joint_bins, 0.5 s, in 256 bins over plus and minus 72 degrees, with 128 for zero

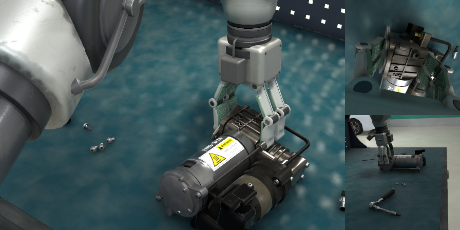R joints -59 62 51 -8 73 24, 730 491 66, 6 -17 -98, 60 -78 17, 76. Camera 475 -115 576, 17 78 -61, 98 -19 3

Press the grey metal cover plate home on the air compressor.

129 128 126 131 128 127 150
